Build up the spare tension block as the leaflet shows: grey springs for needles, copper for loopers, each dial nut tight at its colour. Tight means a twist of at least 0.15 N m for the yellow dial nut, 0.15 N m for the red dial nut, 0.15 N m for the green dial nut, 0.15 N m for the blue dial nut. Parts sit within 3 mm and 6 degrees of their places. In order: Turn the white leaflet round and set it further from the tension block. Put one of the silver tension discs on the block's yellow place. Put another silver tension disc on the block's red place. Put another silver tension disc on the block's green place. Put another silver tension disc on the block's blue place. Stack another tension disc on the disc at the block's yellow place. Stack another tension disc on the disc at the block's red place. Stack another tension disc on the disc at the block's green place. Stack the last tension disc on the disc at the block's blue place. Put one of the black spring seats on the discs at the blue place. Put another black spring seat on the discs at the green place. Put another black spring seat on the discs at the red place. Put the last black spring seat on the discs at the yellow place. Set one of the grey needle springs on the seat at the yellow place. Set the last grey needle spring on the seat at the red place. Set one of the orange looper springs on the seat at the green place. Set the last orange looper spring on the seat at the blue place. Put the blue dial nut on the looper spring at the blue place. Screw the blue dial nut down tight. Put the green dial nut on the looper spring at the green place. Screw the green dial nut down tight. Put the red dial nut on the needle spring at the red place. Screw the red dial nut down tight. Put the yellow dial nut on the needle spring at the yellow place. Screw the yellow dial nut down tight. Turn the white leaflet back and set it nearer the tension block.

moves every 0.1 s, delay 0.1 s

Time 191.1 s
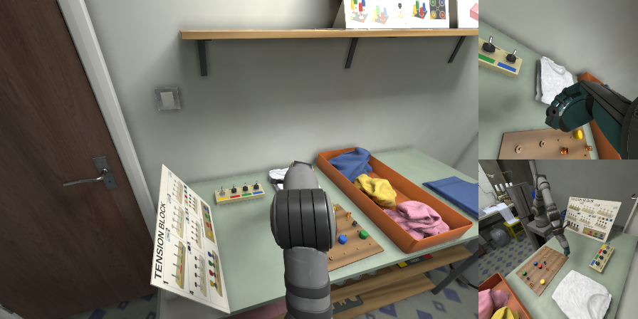C534 R552638399500600500532500595018t513523604i520553605m505554605e526560304

R434500524500489500500
R433500523500489501500
R433500522500489501500
R433500522500489500500
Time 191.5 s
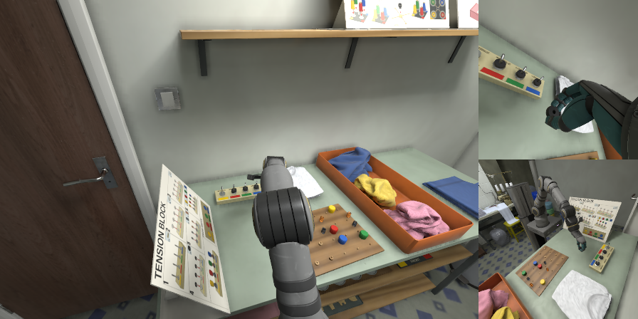C534 R530638407500600500520500598018t513523604i520553605m505554605e519563308

R433500522501489500500e476519514
R434500522501489500500
R434500522501489500500
R436500521500490501500
